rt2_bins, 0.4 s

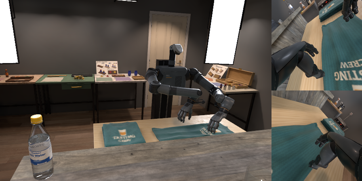R 487 -37 105, 1 0 -100, 36 -93 0, 67, tips 17 5 124, 27 88 125, 6 89 124, -16 89 121. L 671 87 106, 0 -1 -100, -36 93 -1, 67, tips 16 -5 124, 27 -89 125, 6 -89 125, -16 -89 121. Base. Camera 1677 -775 729, -93 24 -28, 24 97 3

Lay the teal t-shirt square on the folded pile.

0 114 157 111 128 128 85 66 128 126 128 128 129 128 128 129 128 128 129 128 126 101 111 128 128 84 66 128 129 128 128 127 128 128 126 128 128 127 128 128 128 128
